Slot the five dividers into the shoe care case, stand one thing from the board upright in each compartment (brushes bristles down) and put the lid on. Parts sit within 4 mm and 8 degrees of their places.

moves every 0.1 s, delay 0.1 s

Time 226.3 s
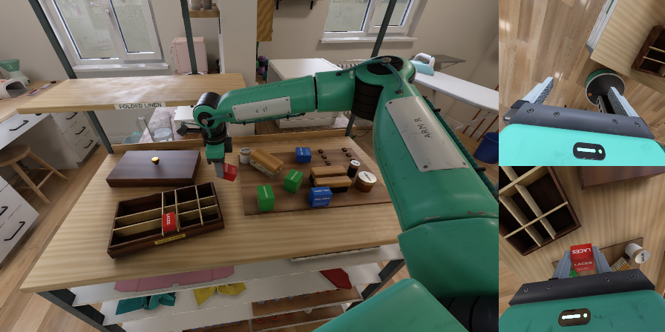C539 R479609377499599511501489599042e570536351 L357572290501600500592499539110e348531198 E477539

R495496491498513514500
R495497491499513514500
R495497491500513514500
R495497491501514514500
R496498491501514513500
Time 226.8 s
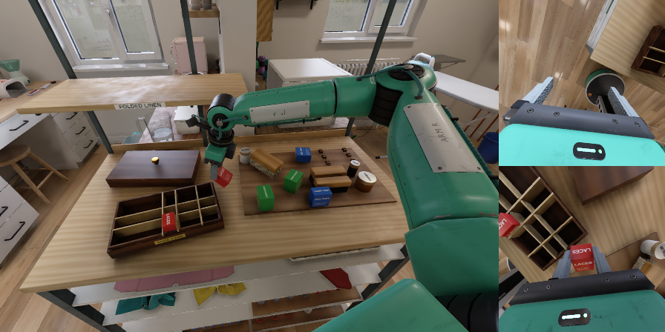C539 R475607373477597512526494596042e580539350 L357572290501600500592499539110e348531198 E477539

R496498491502514513500
R496498492503514512500
R497498492504514512500
R497498492504514511500e508500498
R497499492505514511500
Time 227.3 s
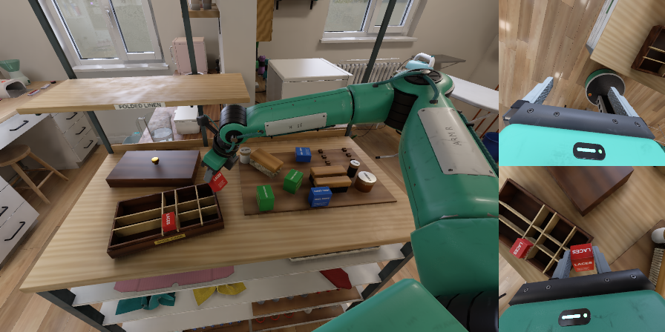C539 R473607369461588525551498586042e586540349 L357572290501600500592499539110e348531198 E477539

R497498492506514511500
R497499491507515510500
R498498491507515509500
R498498492508514509500
R498498492508515508500e489510506
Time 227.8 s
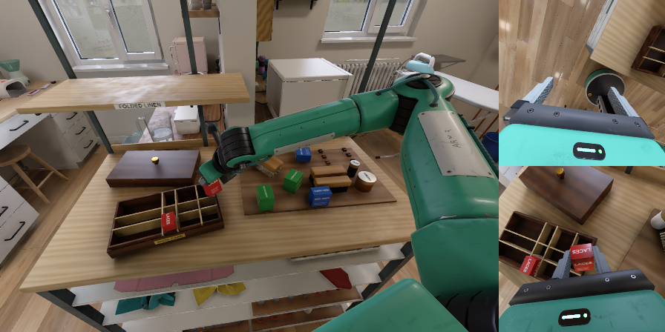C539 R471606365455576546571500570042e586544350 L357572290501600500592499539110e348531198 E477539

R499499492509515508500e482509506
R499499492510515507500
R500499492510515506500
R500498492510514505500
R501498492511513505500
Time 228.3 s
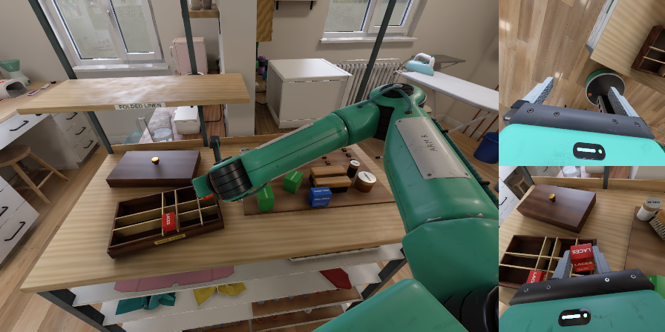C539 R470606361461561569587501549042e575549353 L357572290501600500592499539110e348531198 E477539

R501499493510512504500
R501500493509511503500
R501503493507508502500e474506502
R501506493505505501500
R501507495502503501500
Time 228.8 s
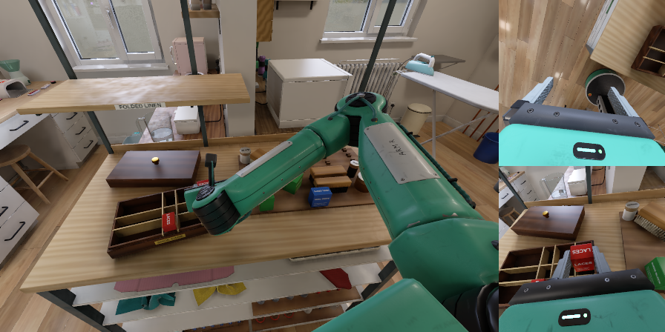C539 R469606357471546584595500532041e562553355 L357572290501600500592499539110e349531198 E477539

R501507498
R501505500
hold
R501500499
hold
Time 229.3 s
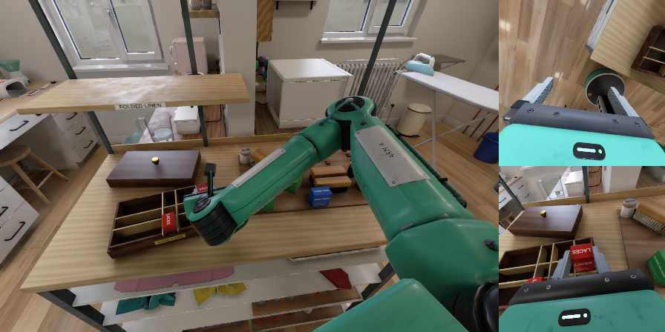C539 R469609357473546585595500530041e561556355 L357572290501600500592499539110e349531198 E477539

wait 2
R501499500502500500500e494496499
R500499500504500500500e492492500
R500499500505500500500e491490500
R500499500504500501500e491492499
Re494495499
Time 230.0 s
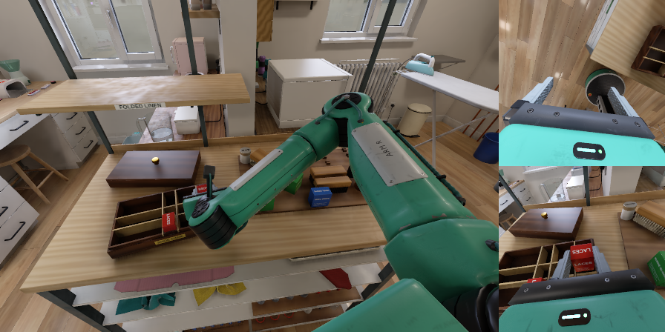C539 R469609357473541587595499531041e557552355 L357572290501600500592499539110e349531199 E477539

R502499500501500500500
hold
hold
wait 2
R501500499
R501501498499500500500
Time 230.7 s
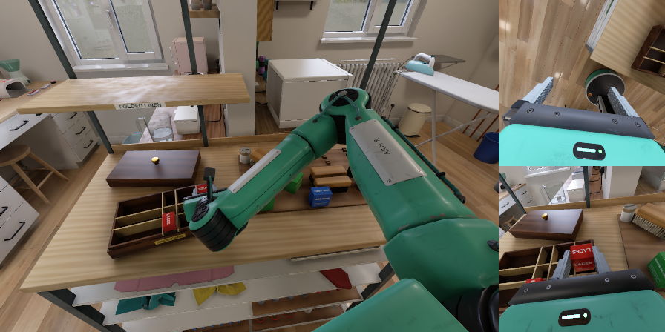C539 R469609357473540588595499531041e557551355 L357572290501600500592499539110e349531199 E477539

R501503499
R501504499
R501505499
R501505499
R501505500
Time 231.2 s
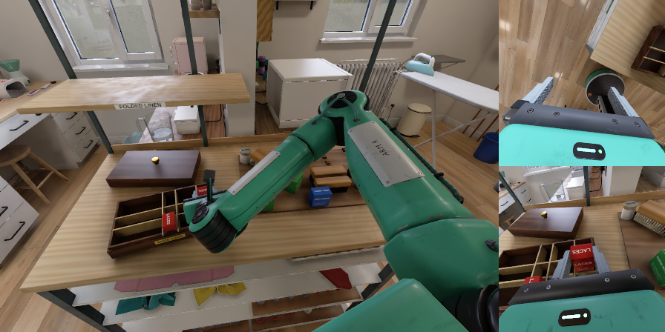C539 R469611356473541587595499531041e556553355 L357572290501600500592499539110e349531199 E477539

R501505500
R501505499
R502504499
R502504499
R501505499
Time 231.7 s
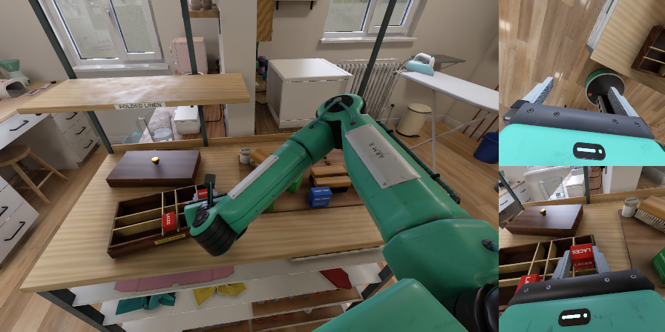C539 R469614357473540587595499531041e556555355 L357572290501600500592499539110e349531199 E477539

R501505499
R501505500
R502505500
R501505499e497501500
R501504499
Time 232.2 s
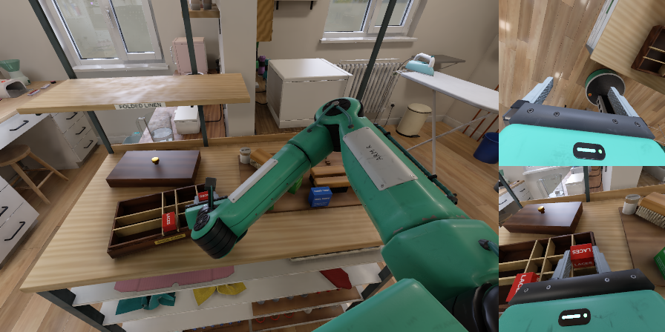C539 R469617357473541587595499531041e555557355 L357572290501600500592499539110e349531198 E477539

R501504499
R502503500
R502502500
hold
hold
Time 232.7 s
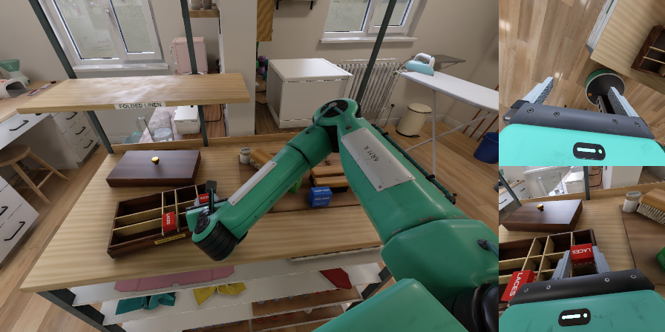C539 R469619357472540587595499531041e554557355 L357572290501600500592499539110e349531199 E477539

R501500499500500500510
R501500500499500500509
hold
hold
R502495498
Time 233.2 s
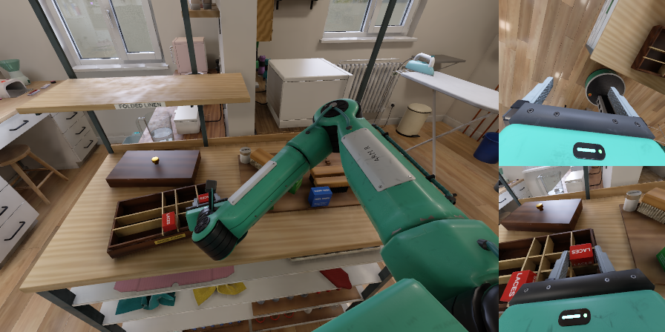C539 R469619357472541587595499531050e555557355 L357572290501600500592499539110e349531199 E477539

R503489498501500500500e501492500
R505482500500500500500e507486500
R508477503498498499500e517480499
R513479508494496498500e533479498
R518486513489493496500e547478495
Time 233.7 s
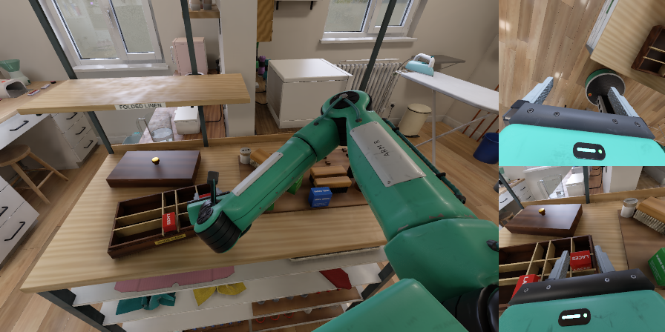C539 R472611358471544585594498533050e562550355 L357572290501600500592499539110e349531199 E477539

R522494515486491494503e554480492
R524497516485489493500e555481488
R524500516485489493503e550483486
R524501516485490493500
R525503517485490492504
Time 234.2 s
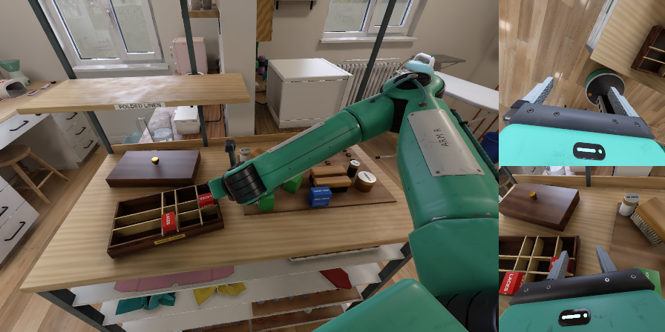C539 R483610367465568564586497550055e588540349 L357572290501600500592499539110e348531198 E477539

R526503517486490491500
R526503517487490491503
R526503517487489490500
R526503517487489489504e511490492
R526502518488490489500e505491495
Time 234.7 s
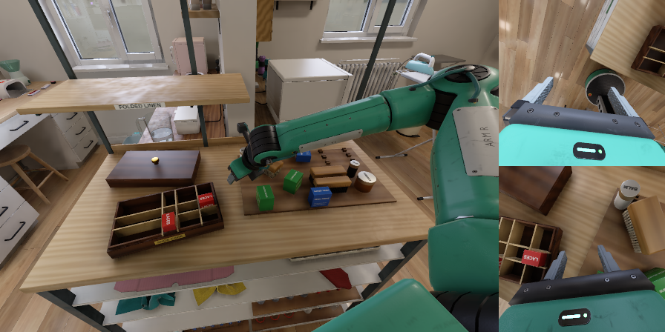C539 R496613377470587539575497566066e601535342 L357572290501600500592499539110e348531198 E477539

R526501518488490489503
R528501518489490488500
R528500519489490487503
R528499519489489487500
R528498519490489487500
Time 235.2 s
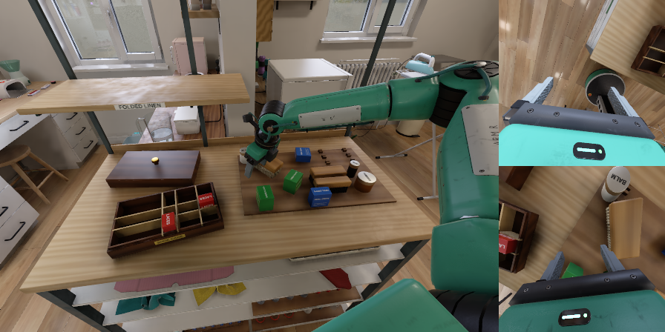C539 R510613386485598515561497579072e601535342 L357572290501600500592499539110e348531198 E477539

R528498519490489486500
R528498520491490486503e480497508
R528497520492490485500
R529496520492490485500
R529496520492490485500
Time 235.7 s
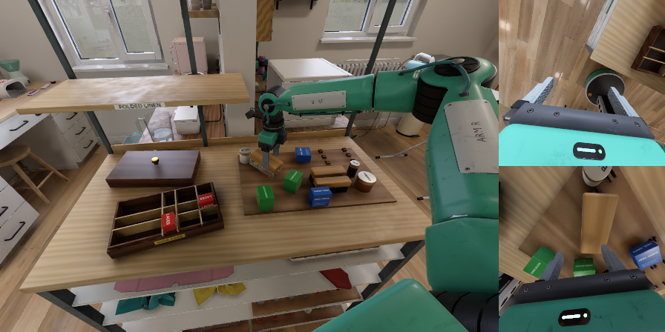C539 R525612397509600497545499589075e593534345 L357572290501600500592499539110e348531198 E477539

R529497522493490484500
R528496522494489484500e476508510
R527497522495489484500e477511510
R528497522496490484500
R528498522496490483500
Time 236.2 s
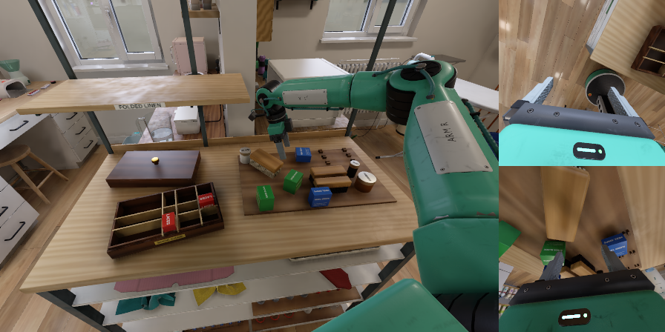C539 R539611408537592490527500596075e583537349 L357572290501600500592499539110e348531198 E477539

R527499521497490483500
R524500520497491485500
R521500518498492487500
R519502516499493489500
R517506514499495492500
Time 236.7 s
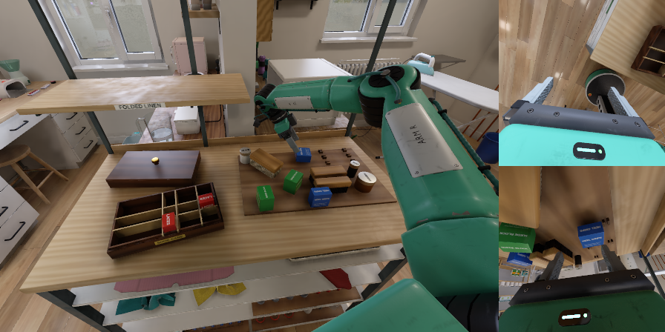C539 R550611418560579492513501599075e573540352 L357572290501600500592499539110e348531198 E477539

R513507510500497495500
R507507505500498497500
R503506501
hold
R501500500501500500500
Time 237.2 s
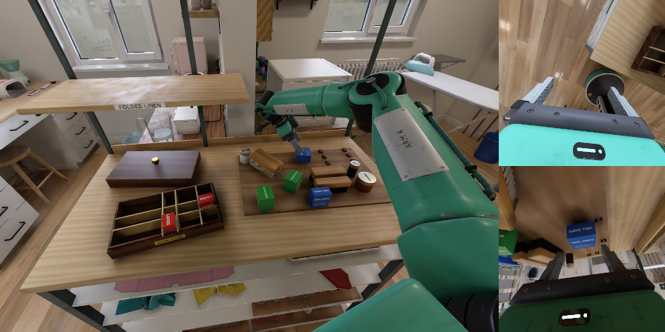C539 R554615421565576493510501600075e570543353 L357572289501600500592499539110e348531198 E477539

R501499499
hold
hold
R500503500
R500508500
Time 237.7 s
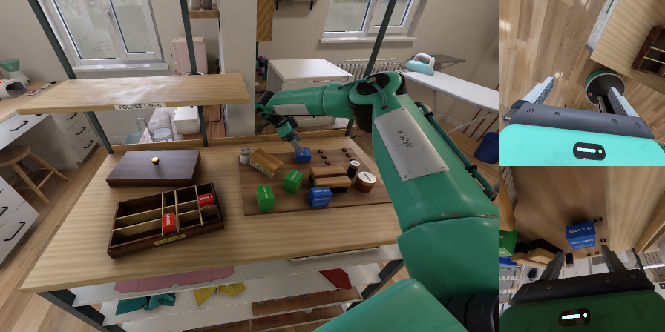C539 R553615422565576494510500600075e570543353 L357572290501600500592499539110e348531198 E477539

R499515501501500501500e498517503
R498520501501500502500
R500521500
R500517500
R501512499
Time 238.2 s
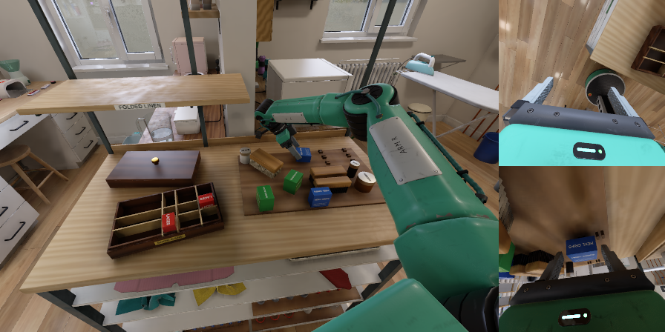C539 R553624422564577494510500600075e570550354 L357572290501600500592499539110e348531198 E477539

R501508499
R501503499
hold
R500499499500500500475
hold
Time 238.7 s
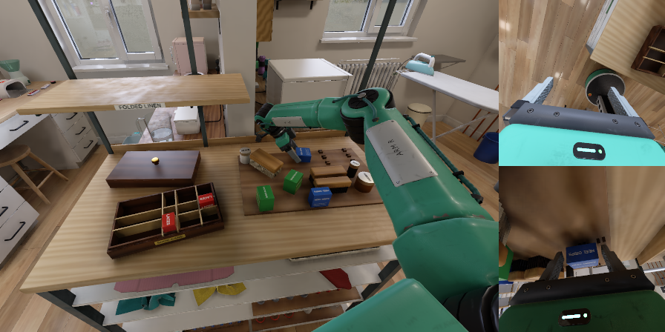C539 R553627422564577494510500600071e569551354 L357572290501600500592499539110e348531198 E477539

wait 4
R501499499500500500490
R501498499
R501495499
R501491499
R501486499
